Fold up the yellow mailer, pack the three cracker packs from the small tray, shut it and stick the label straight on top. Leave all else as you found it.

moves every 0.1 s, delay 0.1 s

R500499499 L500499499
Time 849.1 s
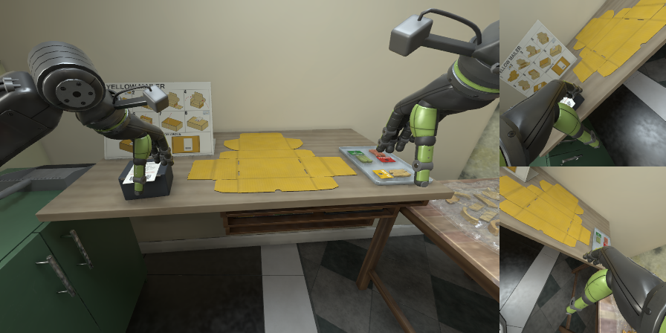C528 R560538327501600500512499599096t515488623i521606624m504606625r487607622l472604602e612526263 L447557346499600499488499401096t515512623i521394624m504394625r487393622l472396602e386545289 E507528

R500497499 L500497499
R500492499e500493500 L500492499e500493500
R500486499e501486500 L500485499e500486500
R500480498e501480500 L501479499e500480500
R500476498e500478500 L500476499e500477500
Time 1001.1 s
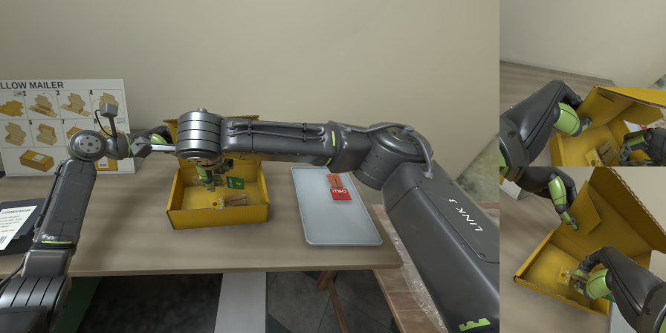C541 R473593341501600499496501600012t516532623i524560625m507559625r490542559l478541553e550553314 L455588367588547499499500400005t515475624i521454624m504454625r488452622l472451610e405604278 E497541

R490529509
R498538505
R501540503 Lm500502499
R501533501
R501523500
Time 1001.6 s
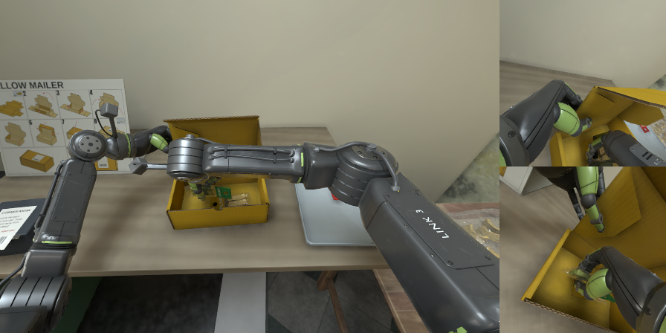C541 R466609346501600500496500600012t516532623i524559625m506559625r490542559l478541553e544562313 L455588367588547499499500400005t515475624i521454624m504454625r488452622l472451610e405604278 E497541

R501511499
R501503499 L501499499
hold
hold
hold
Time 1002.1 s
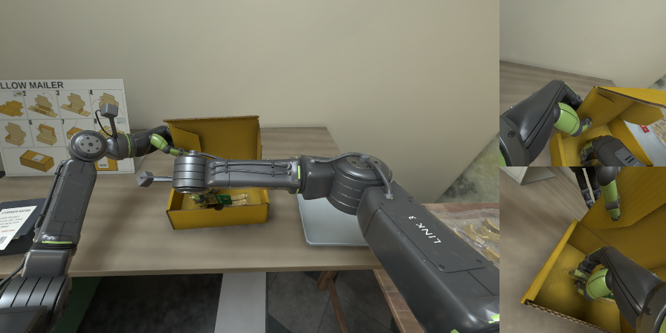C541 R466616346500600500496500600012t516532623i524559625m506559624r490542559l478541553e544566313 L455588367588547499499500400005t515475624i521454624m504455625r488452622l472451610e405604278 E497541

hold
R502498499
hold
hold
R502499499
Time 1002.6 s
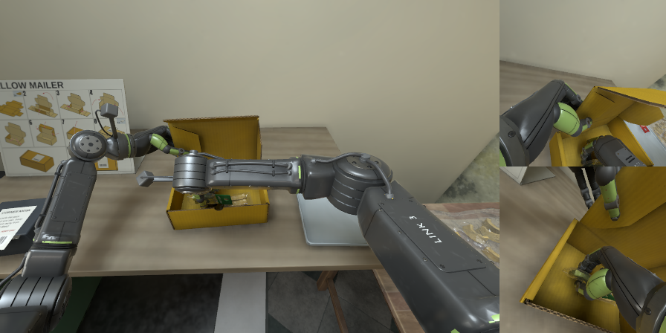C541 R467616346500600500496500600012t516532623i524559625m506559624r490542559l478541553e544566313 L455588367588547499499500400005t515475624i521454624m504455625r488452622l472451610e405604278 E497541

hold
hold
R501500499t500502500i499499500m500499500 L500498494500496500500t500498500m500501500
R501501499t500501500i500499500m500499500 L499498489500493500500t501500500i500499500m500501500
R501502499t500498500i500502500m500502500 L499498488500495500500t500502500i500498501m500498500r500498500l500498500
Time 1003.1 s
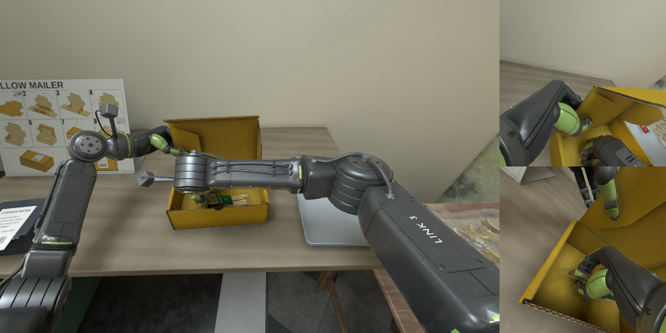C541 R467616346500600500496500600012t516532624i524559625m506559625r490542559l478541553e544566313 L455588367588547501501500400006t515475624i521454624m503455625r488452622l472451610e404605276 E497541

R501502499t500496500i500504500m500505500 L499499491t500504500i500495502m500495500r500495500l500495500
R501502499t500489500i501513500m500513500r500499502l500500501 L498499494t500509499i501484501m499483500r500481501l500487500
R501502499t500483500i500519500m500519500r500498503l500499504 L498499495t500520499i502463499m499468502r500473501l500474500
R501502499t499487500r500499504 L497499495t501527498i499461496m500470500r500472500l500472500
R501502499m500509500r500499504 L496499495t501519499i499476499m501481499l500479500
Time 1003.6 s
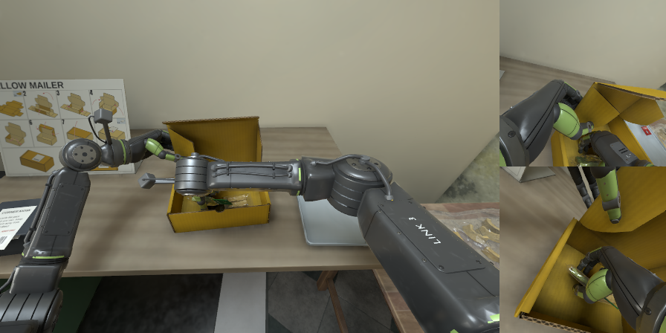C541 R467618346500600500496500600035t516521624i524572625m506571625r490541561l478540555e544567313 L454588363588547505506500400035t515487624i522437626m502437626r488434623l472436610e402607272 E497541

R501502499r500500502l500500502 L495498496t500505500i499494500m501491498r500491499l501490499
R501503499r500500502 L494499497t500496501i500502502l500495499
R501505499t500499501r500500502l501500501 L492499497
R501508499 L491499497
R501509499i500501501m501501501l501499501 L489499498t500498500
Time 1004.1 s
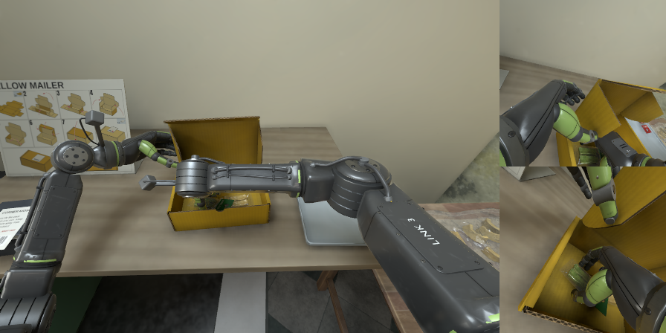C541 R467619347500600501496499600051t515514624i524580625m506580625r490540565l478540558e544568313 L450588361588547505505500400070t515501624i521415625m503416625r488416622l472414609e400607271 E497541

R501511499 L488500499t500495500
L492500499t500493500
Lt500492500
Rt501500500i500503500
Rm500502501 L501499501
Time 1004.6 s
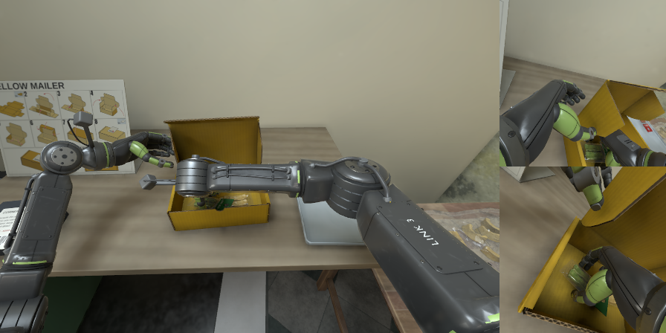C541 R466619348500600501496499600051t514513624i523579625m506579625r490540566l479539559e544568313 L445588361588546505505500400063t515494624i521415625m503416625r488416622l472413609e398607270 E497541

R502509498t501494500i501509500m500508501 L499499501
R502496498t501486500i501518500m500516501 L491499503
R502481498t502484500i501520500m500518501 L481499505
R501469499t500491500i500510500 L473499500500499501500
R501466497t500499500i500498500m500500499e500481502 L468498490
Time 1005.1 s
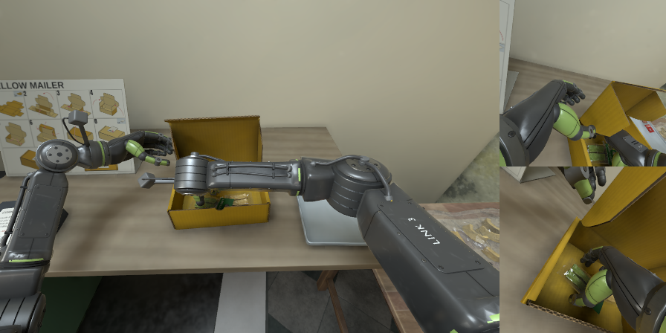C541 R467616347500600500496500600078t515502625i524595625m506593626r490540566l479539559e544566313 L441588362588546505505500400060t515491624i521415625m503416625r488416622l472413609e397605270 E497541

R502462496t499503500i500494500m500496499e499477502 L462498482501499500500
R503461495m500496500 L460498480
R510471492m500498500 L468499484500499500500
R519482488 L478499490
R534489481 L490499495
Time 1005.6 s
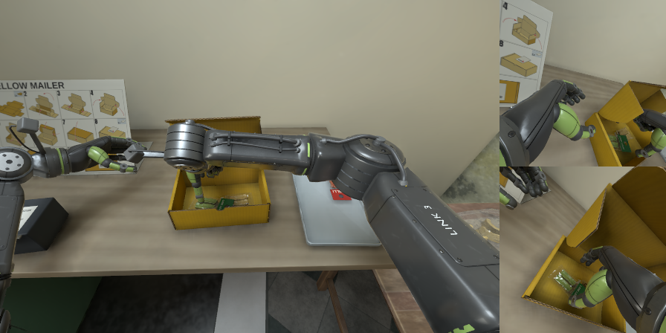C541 R468598345500600500496500600075t515502624i524592625m506593625r490540566l479539559e546557314 L422588355588547507508500400060t515491624i521415625m503416625r488416622l472413609e390604262 E497541

R546491475
R552493475e548497497
R555494480500499500500
R560497491499498499500
R565498502499496499500
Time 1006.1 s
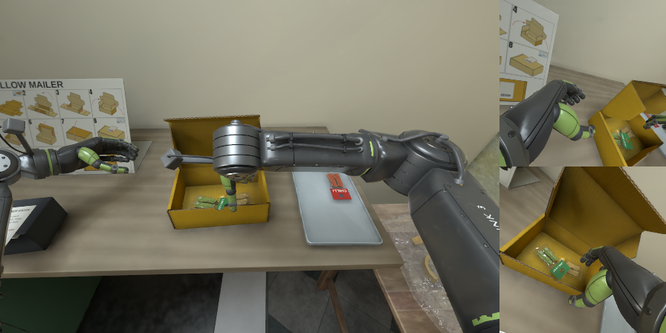C541 R491593334500600501496499600075t515502624i524592625m506592625r490540566l479539559e568555312 L419588354588547507507500400060t515491624i521415625m503416625r488416622l472413609e388603261 E497541

R567501510499490500500
R567504515499484500500e573505458
R559506520499476500500e562504455
R550507524499470500500e545503460
R541508526499468500500
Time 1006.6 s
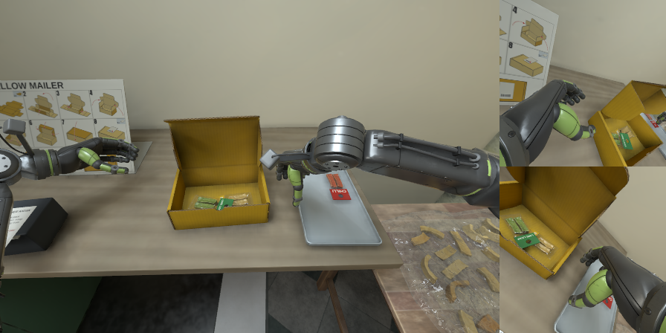C541 R524595340501600499472501596075t515502624i524592625m506592625r490540566l479539559e604559295 L419588354588547507508500400060t515491624i521415625m503416625r488416622l472413609e388603261 E497541

R536507527500467500500
R533507527500467500500
R533508526500467500500
R533507525501467500500
R533507525501467500500
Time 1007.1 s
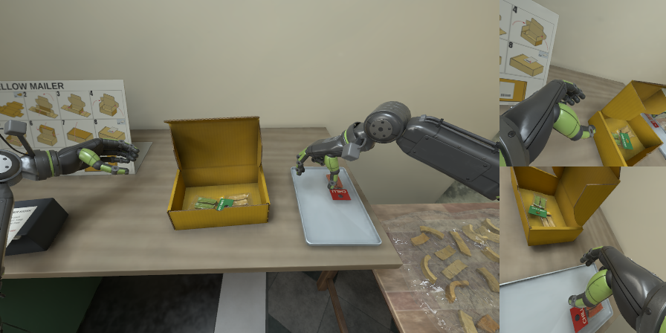C541 R544600354502600498423503564075t515502624i524592625m506592625r490540566l479539559e612561286 L419589354588547507508500400060t515491624i521415625m503416625r488416622l472413609e388603261 E497541

R533507526501466500500
R532508525500467500500
R527509522500472500500
R520511516501479500500
R512515508501488499500
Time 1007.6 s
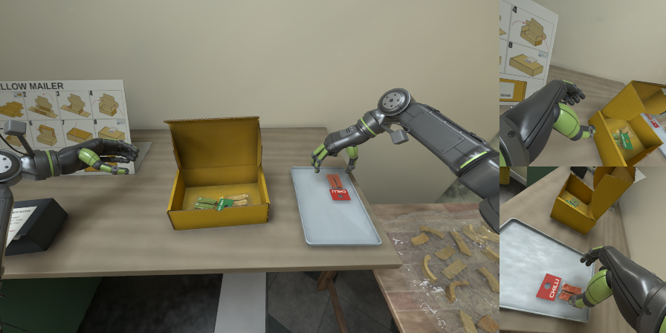C541 R561605367502600499401503512075t515502624i524592625m506592625r490540566l479539559e600564297 L419589354588547507508500400060t515491624i521415625m503416625r488416622l472413609e388603260 E497541

R506517502501495499500
R503512499
R501504499
hold
L500499499
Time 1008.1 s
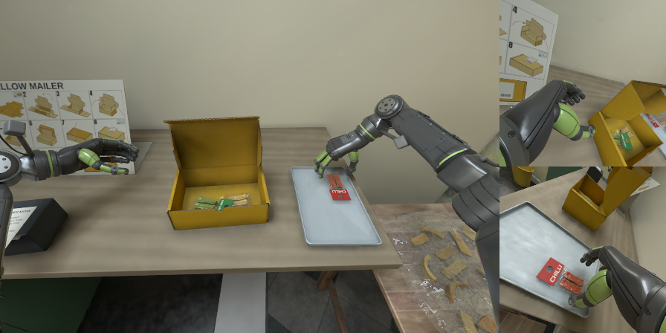C541 R564612370503600500400503500075t515502624i524592625m506592625r490540566l479539559e595566300 L419588354588547507508500400060t515491624i521415625m503416625r488416622l472413609e388603260 E497541

hold
hold
R500499499
R499499499
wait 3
R501504499t500512500i500488500m500488500
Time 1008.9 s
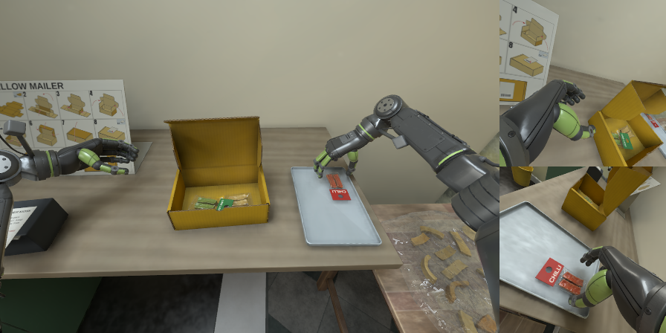C541 R564612370503600500400503501075t515502624i524592625m506592625r490540566l479539559e595566300 L419588354588547507508500400060t515491624i521415625m503416625r488416622l472413609e388603260 E497541

R501513499500499500500
R501519499t500511500i500488500m500488500
R500519499t500510500i500488500m500488500
R500513499t500505500i500488500m500488500
R500506498t500499500i499499500m500498500
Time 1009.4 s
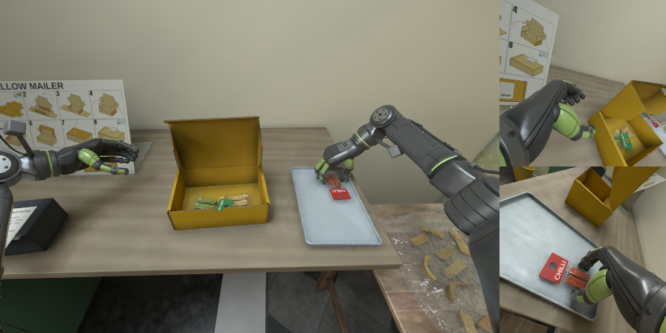C541 R564619370503600500400503500044t515516625i524574626m506575625r490540566l479539559e594569300 L419589354588547507508500400060t515491624i521415625m503416625r488416622l472413609e388603260 E497541

R503504498t501503499i499501499m500502499r500500499l500500499
R504503499t501509498i499501499m500502499r500500497l500500498
R502501499t501510499i500499500l501500497
Rt500510499i499493500m500494500r500500497
R501500499i499492499m500493499r500500497l501501497
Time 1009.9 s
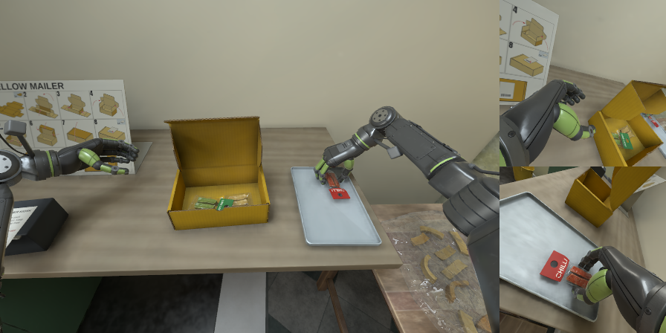C541 R564619370502600500400502500039t516521624i524574625m506575624r490540563l479539557e594570300 L419589354588547507508500400060t515491624i521415625m503416625r488416622l472413609e388603261 E497541

R502500499t500506499i499491499m500492499r500500497
Rt500507499i500493499m500494499r500500497l500500498
Rt500507499r500500497l500500498
Rt500506499i500496500m500496500l500500498
Rt500505499i500496500m500496500r500501498l500501498
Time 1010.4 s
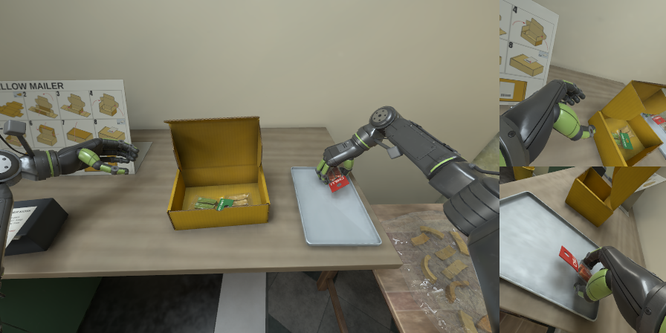C541 R564619370503600500400503500021t515529623i523565624m506566624r491540559l479540553e594569300 L419588354588547507508500400060t515491624i521415625m503416625r488416622l472413609e388603261 E497541

Rt500504500i500496500
Rt500504500m500497500r499501498l500501499
Rt500504500r499501499l500501499
R500497499t500502500i500497500m500497500
R500494499r500502499
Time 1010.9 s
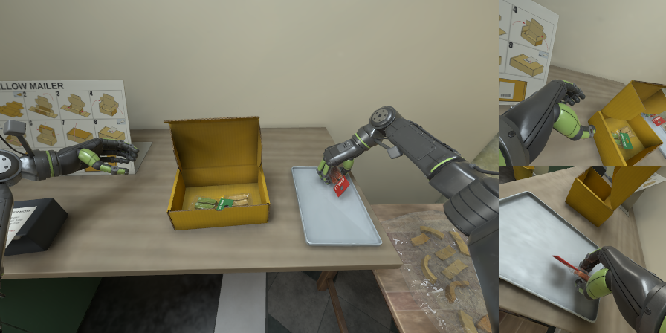C541 R564619370503600500400503500011t516535622i523561624m506562624r490541557l478541551e594569300 L419588354588547507508500400060t515491624i521415625m503416625r488416622l472413609e388603260 E497541

R500492499m500498500
R500491498i500498500m500498500r500501500
R500486498l500500501
R500478497r500500501
R499470495500502500500
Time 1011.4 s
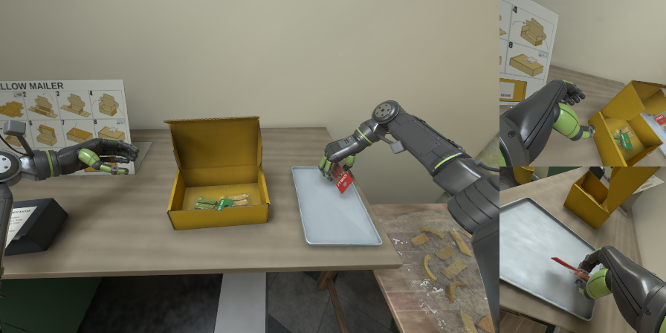C541 R564614370503600500400503500009t515535623i523558624m506559624r490543557l478542551e595568300 L419588354588547507508500400060t515491624i521415625m503416625r488416622l472413609e388603260 E497541

R496465492500505500500i500499500r500499501l501499501
R491468487500511500500
R485477483500519500500m500499500
R481485480500525500500r500500501e527497477
R479490479500527501500i500499500l500500501e525495477
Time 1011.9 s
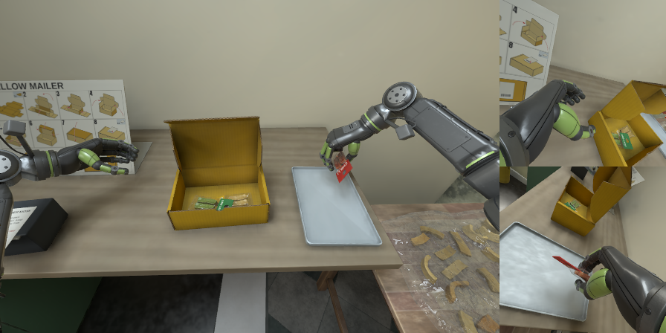C541 R559600364504600500402504521008t515535623i523558625m506558624r490542558l479541552e603564294 L419588354588547507508500400060t515491624i521415625m503416625r488416622l472413609e388603260 E497541

R478492478500527501500e520496480
R478493478500527501500t500501500
R477493479500527501500
R478492479500527501500
R478492479500526500500i500499500m500499500
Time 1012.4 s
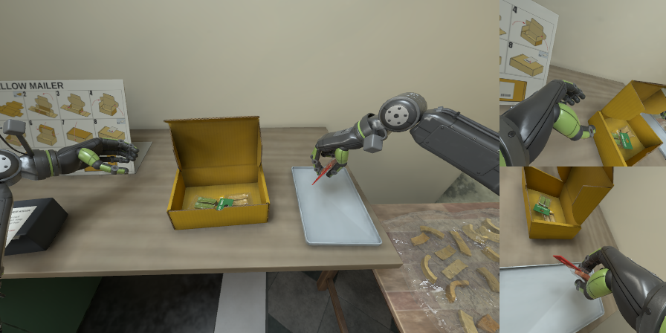C541 R547596354502600500424502565008t516535623i524557625m506558624r490542559l478541553e614561284 L419588354588547507508500400060t515491624i521415625m503416625r488416622l472413609e388603261 E497541

R478492478500527500500
R476493479500527501500
R473493479500527501500t500502500m500499500
R466492479500527500500i500499500
R458492478500527500500
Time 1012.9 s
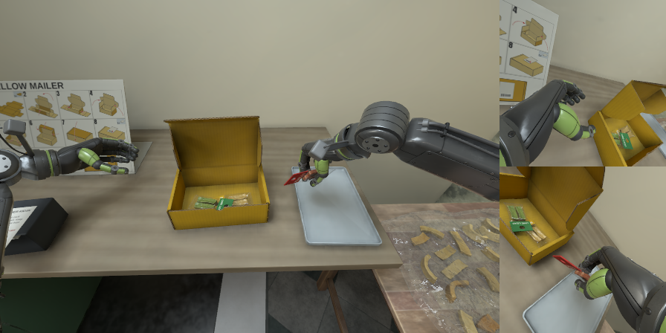C541 R534592343501600500463500593007t515535623i524557625m506558624r490542559l478541553e612559287 L419588354588547507508500400060t515491624i521415625m503416625r488416622l472413609e388603261 E497541

R449493480500522500500t500502500i499498500m500498500e449489543
R441495484500515500500
R438497489500509500500i500497499
R439498492500504500500t500503499i500497499m500498499
R445501499
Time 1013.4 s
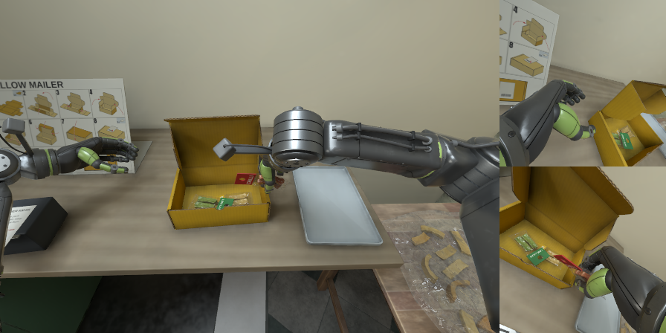C541 R504589335500600500492500600005t516536623i523555625m506556625r490542559l478541553e586554307 L419588354588547507508500400060t515491624i521415625m503416625r488416622l472413609e388603261 E497541

R453503508i500499500
R462506517m500499500
R466509525e466500506
R473514525i499498499
R482519519t500502500
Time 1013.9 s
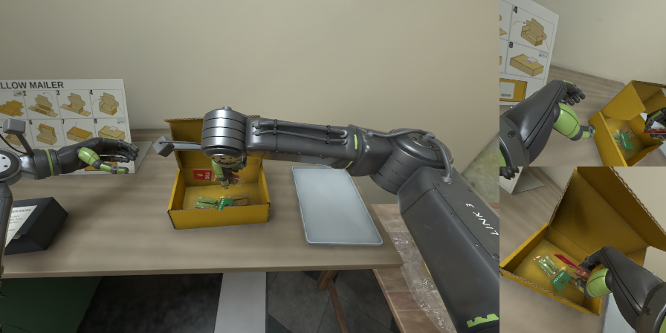C541 R481593343501600499493501600003t516537623i524555625m506555625r490542559l478541553e561555314 L419588354588547507508500400060t515491624i521415625m503416625r488416622l472413609e388603261 E497541

R492528511
R498535506501500501500i500499500
R501534503m500499500
R502526501
R501516500t500503499
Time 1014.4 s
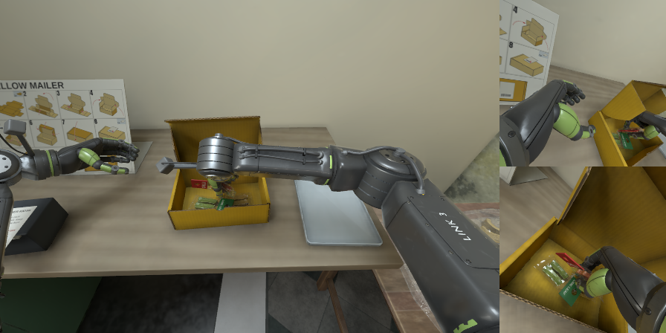C541 R478609348500600500492500600002t516538623i523554625m506555625r490542559l478541553e556563314 L419588354588547507508500400060t515491624i521415625m503416625r488416622l472413609e388603261 E497541

hold
R501500499t499502500r500500501
Rt499501500l500500501
hold
Ri500499500r500499501l501500501
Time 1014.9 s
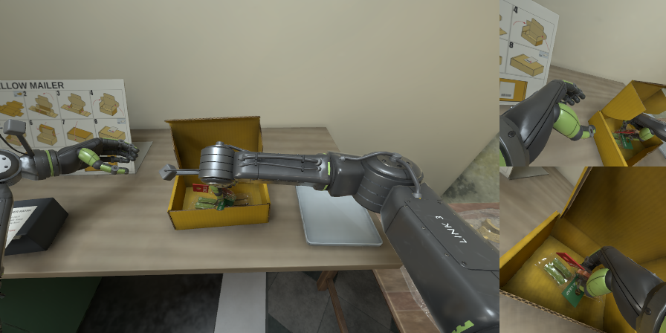C541 R478612348500600500492500600002t515538623i523554625m506555625r490542559l478541554e556566313 L419588354588547507508500400060t515491624i521415625m503416625r488416622l472413609e388603261 E497541

Rt500499500r500499502l501499502
R502499499r500499502
Rr500500502l500499502
Rr500500502
Rl500500501
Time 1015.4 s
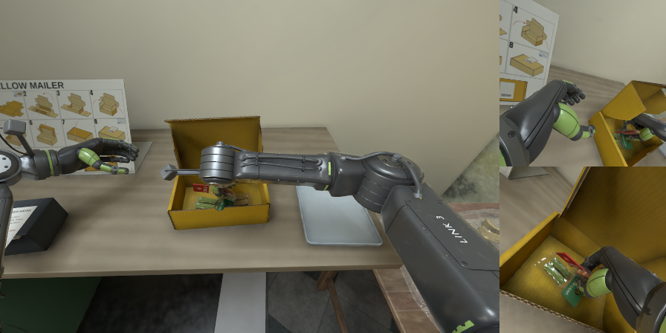C541 R478612348500600500492500600003t515536624i523554625m506555625r490541562l479539556e556566313 L419588354588547507508500400060t515491624i521415625m503416625r488416622l472413609e388603261 E497541

Rt500500501l500500501
Ri500501500 Lt500494500i500505500m501505500r500505500l500506500
R501500500t500501500i500501500
R501501500t500500499m500501500l500500499 Li500505500m500505500r500505500l500505500
R501502499t500497499i500503500m500504500 Lt500497500m500501500r500503500l500502500
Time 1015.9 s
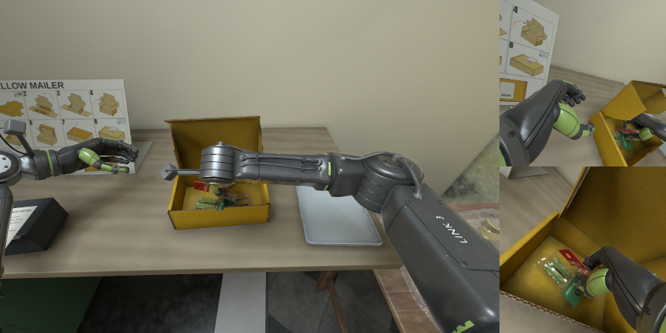C541 R478613348500600500492500600004t515536624i523555625m506555625r490541563l478539557e556566313 L419588354588547507508500400051t516486624i521420625m504420625r488420622l472419609e388603261 E497541

R501502498t500494500i500505500m500506500 Lt500484498i500509499m500504499
R501502499t500483500i500518500m500518500r500500501l501500501 Lt500495500i500503500m500502500l500501500
R501502499t500473501i500523501m500524501r500500502 Lt501484498i499509499m500506500
R501503499t500476500i500527500m500526500l500500502 Lt499507501i500497501m500500501
R501503499t500485500m500517500l500500502
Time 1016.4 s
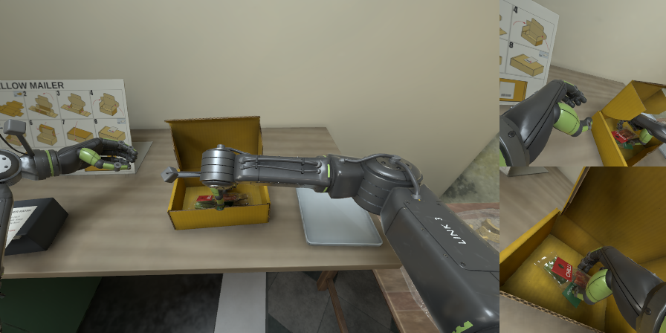C541 R478614348500600500492500600047t515514625i523576626m506577625r490541564l479539558e556567313 L419588354588547507508500400030t516472623i521428625m504425625r488422622l472420609e388603261 E497541

R501502499r500499501
R501499499
R501489498e500492501
R501476497e499485502
R502465496e500481502
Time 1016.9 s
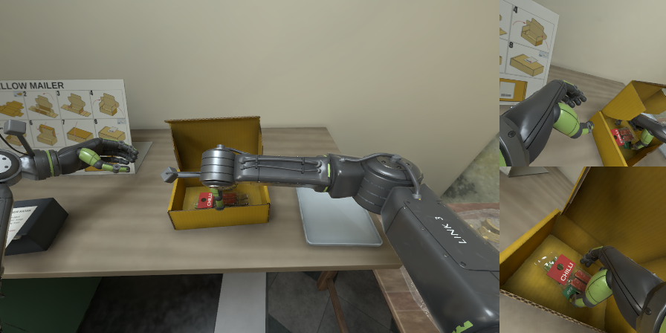C541 R478613348500600500492500600070t515504624i524589625m506589625r490540566l479539559e556567313 L419589354588547507508500400044t514483624i521423626m504424625r488422622l472420609e388603261 E497541

R502460495e499479502
R505466492
R510477487
R518484478
R526489470
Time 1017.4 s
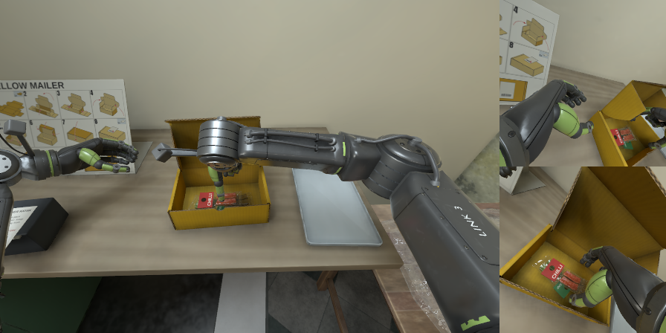C541 R481597343500600500492500600070t515504624i524589625m506589625r490540566l479539559e558558314 L419588354588547507508500400044t514483624i521423626m504424625r488422622l472420609e389603261 E497541

R533492472
R538495480499498501500
R547497491499496503500e553502485
R554499501499495504500e563503477 L502497499500500501500e499498502
R557500508498494506500e568506468 L505487501499500504500
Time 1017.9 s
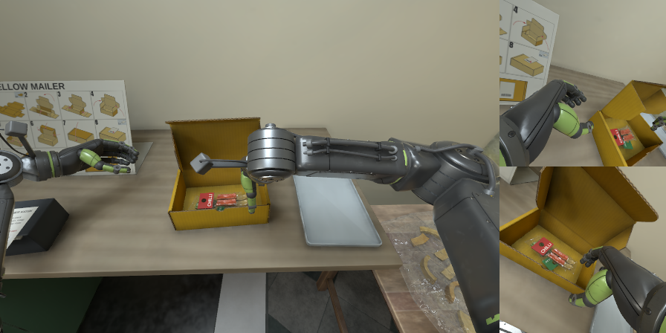C541 R501595334497600500489499599070t515504624i524589625m506589625r490540566l479539559e578559310 L419589354588547507508500400044t514483624i521423626m504424625r488422622l472420609e389604261 E497541

R554503512496491508500 L510476503498500508500
R543503521494488513500 L515457506498500513500
R532508529492486516500 L519450507497500517500
R521509536491485519500 L521441509497499519500
R513510537490485519500 L523441509496499519500
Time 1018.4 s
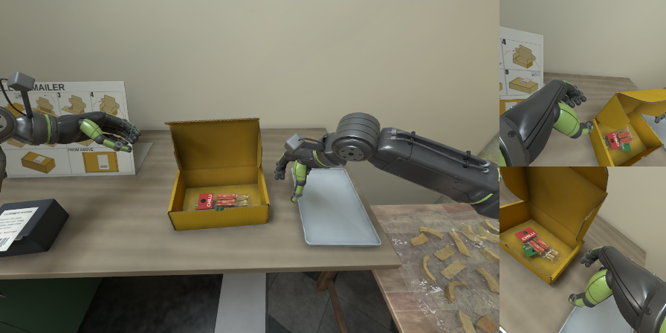C541 R522598344478597487468505595070t515504624i524589625m506589625r490540566l479539559e606564292 L425572357576565504508498400044t514483624i521423626m504423625r488422622l472421609e385592270 E497541

R509510538490485520500 L526447508496500518500
R507509537491485520500 L529459507497500516500
R506509534492486518500 L534474506499500512500
R505508530493487516500 L538487505499500509500
R501508526494489514500 L540495504499501508500
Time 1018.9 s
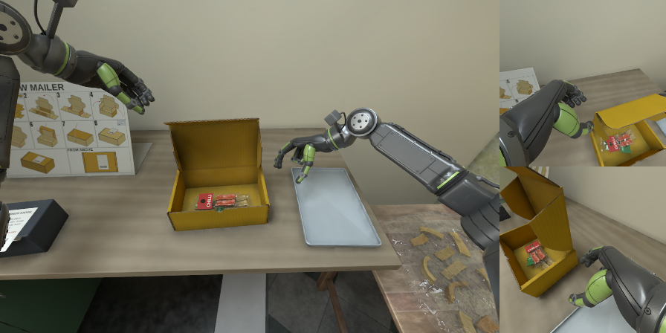C541 R526603363454580462442506581070t515504624i524589625m506589625r490540566l479539559e600573295 L439552362555584500510494401044t514483624i521423626m504423625r488422622l472421609e393568289 E497541

R496508521495491511500 L540498504499501507500
R493507517496492510500 L541500504499501507500
R486508513496494508500 L544501504499500507500
R473510506497496505500 L553501506498500509500
R463510500499497503500 L560501507498501510500
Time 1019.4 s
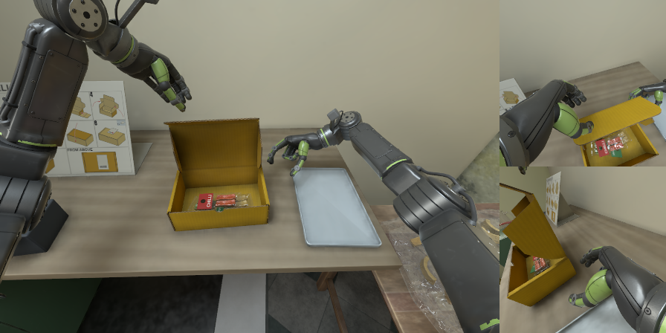C541 R521607372447566447430501571070t515504624i523589625m506589625r490540566l479539559e578575306 L462552364542591498510493401044t514483624i521423626m504423625r488422622l472421609e406561299 E497541

R462509495 L560501506499501510500
R466507491 L554502504499501509500
R475502488e504509497 L540501503499501506500e528478504
R484500489e508506497 L524500502500500504500e513480502
R493499493 L509499500
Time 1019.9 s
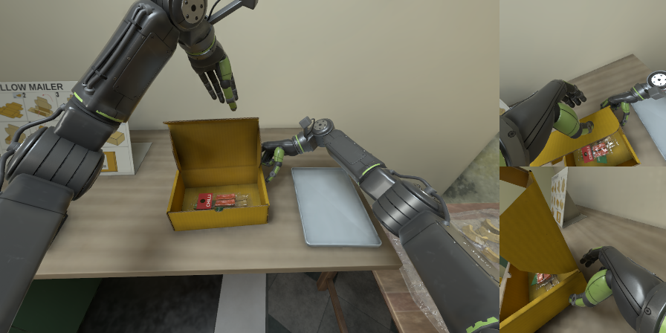C541 R504611369447565445428500570070t515504624i524589625m506589625r490540566l479539559e569579308 L488553368527596494509491401044t514483624i521423626m504423625r488422622l472421609e427550306 E497541

hold
L498499499
R499499499499500500500
hold
R500498498
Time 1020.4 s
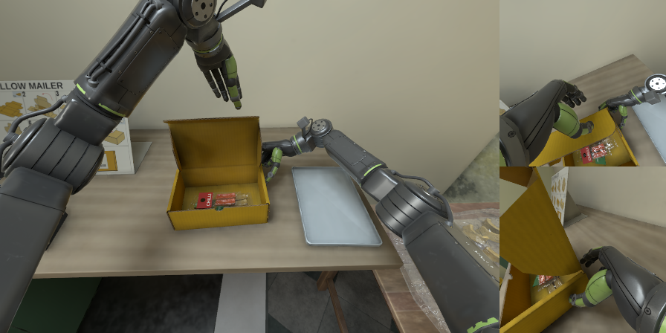C541 R503610368446564445428500570070t515504624i524589625m506589625r490540566l479539559e571579307 L489553368526596495510492401044t514483624i521423626m504423625r488422622l472421609e429547306 E497541

hold
hold
L498499499
hold
hold
L499499498
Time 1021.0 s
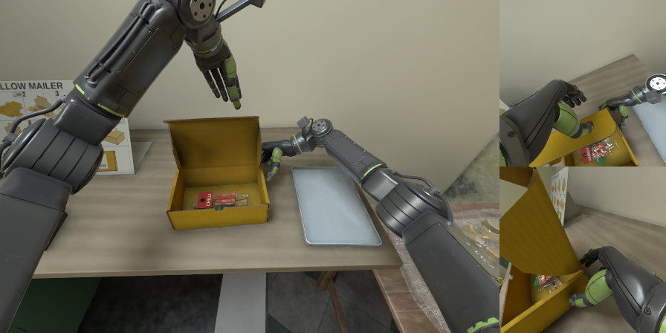C541 R503610368446564445429500570070t515504624i524589625m506589625r490540566l479539559e571579307 L489553368526596495510492401044t514483624i521423626m504423625r488422622l472421609e429547306 E497541

hold
hold
L500505494e494501499
R500499497 L501512487501501500500e487506498
R500499496 L502515479503501500500e482510497
R500499495500501500500 L502515471504500500500
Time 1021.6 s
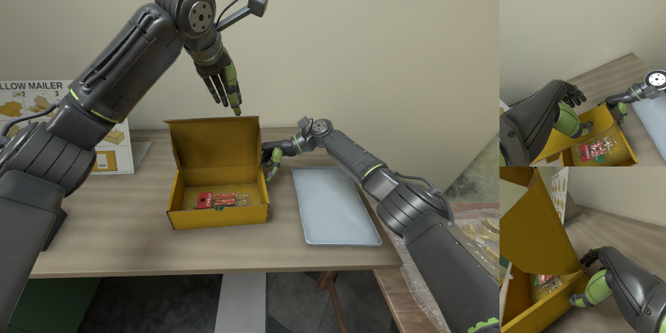C541 R503610368446564445428500570070t515504624i524589625m506589625r490540566l479539559e571579307 L489556365526596496509493401044t515483624i521423626m504423625r488422622l472421609e426548305 E497541

R500498496 L502515468506500500500
R501499496 L503517468507500501500t500501500
R500499497 L503519469508500501500
R500499497 L502521470510500501500
R500499496 L502522473513500501500
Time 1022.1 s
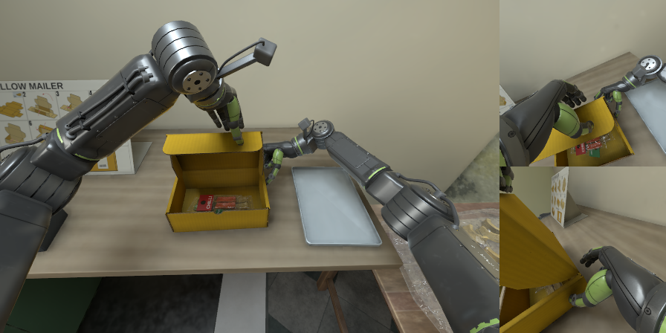C541 R503610366446564445429500570070t515504624i524589625m506589625r490540566l479539559e574580306 L491566349525596509509506401044t515482624i521423626m504423625r488422622l472421609e416557303 E497541

L501522477516500502500t500502501
L501524483515500502500
R499498498 L501527489513500501500
L500527497513500501500t500501500
L500524503514500502500e491517493
